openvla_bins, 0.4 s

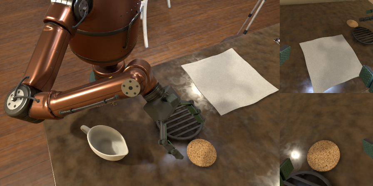R 162 143 634, 63 74 22, -58 64 -50, 138. L 461 -389 798, -7 100 -3, -99 -6 14, 138. Camera 679, -1 -62 -78

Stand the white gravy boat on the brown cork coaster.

51 125 124 125 128 122 255 128 128 128 128 128 128 255
